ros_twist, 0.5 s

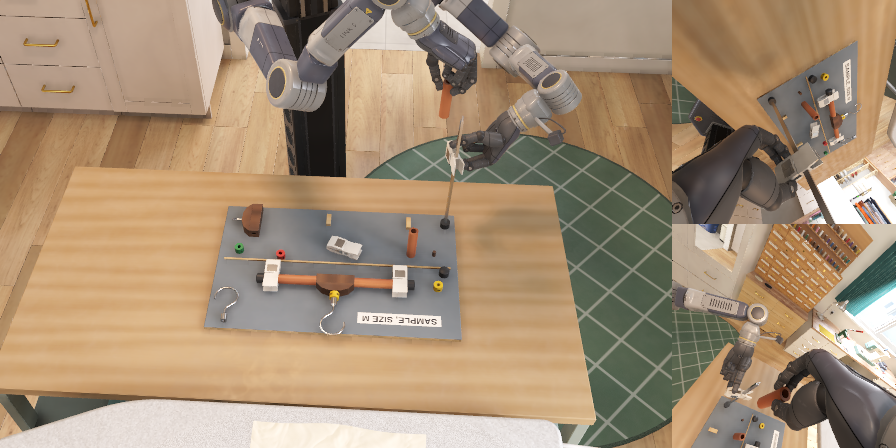R 524 39 422, 0 0 -100, 50 87 0, 10, tips 16 32 124, 24 57 125, 5 58 125, -10 43 56, -22 41 51. L 501 91 214, -20 -98 -2, -4 -1 100, 24, tips 15 -27 124, 23 -65 125, 5 -66 125, -10 -43 56, -22 -41 51. Base. Camera 1444 -514 1266, -61 22 -76, 34 94 0

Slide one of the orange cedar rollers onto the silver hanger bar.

right_twist: {linear: {x: 0.005, y: 0.075, z: -0.006}, angular: {x: 0.00, y: 0.00, z: 0.06}}
right_gripper: {position: 0.000}
right_thumb: {thumb_x: 0.000, thumb_y: 0.000, thumb_z: 0.000}
right_index: {index_x: 0.000, index_y: 0.000, index_z: 0.000}
right_middle: {middle_x: 0.002, middle_y: 0.001, middle_z: 0.001}
right_ring: {ring_x: 0.000, ring_y: 0.000, ring_z: 0.000}
right_little: {little_x: 0.000, little_y: 0.000, little_z: 0.000}
left_twist: {linear: {x: 0.000, y: 0.000, z: 0.000}, angular: {x: 0.00, y: 0.00, z: 0.00}}
left_gripper: {position: 0.009}
left_thumb: {thumb_x: 0.000, thumb_y: 0.000, thumb_z: 0.000}
left_index: {index_x: 0.000, index_y: 0.000, index_z: 0.000}
left_middle: {middle_x: 0.000, middle_y: 0.000, middle_z: 0.000}
left_ring: {ring_x: 0.000, ring_y: 0.000, ring_z: 0.000}
left_little: {little_x: 0.000, little_y: 0.000, little_z: 0.000}
cmd_vel: {linear: {x: 0.000, y: 0.000}, angular: {z: 0.000}}
